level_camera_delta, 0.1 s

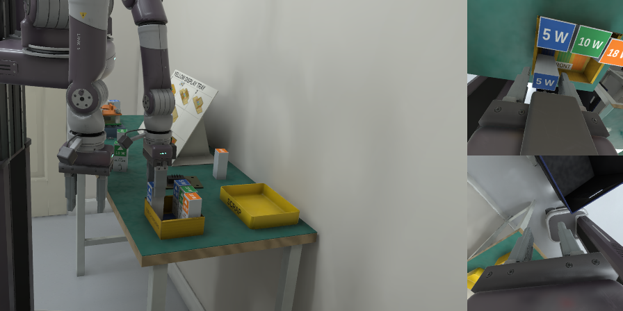R -253 422 895, 0 100 1, -100 0 -7, 47. L -151 480 1157, 2 100 0, 42 -1 -91, 56. Base. Camera 1367, 3 31 95, 99 -10 0

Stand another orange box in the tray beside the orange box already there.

R506497508501508502503 L500493499500500500500 B500500500
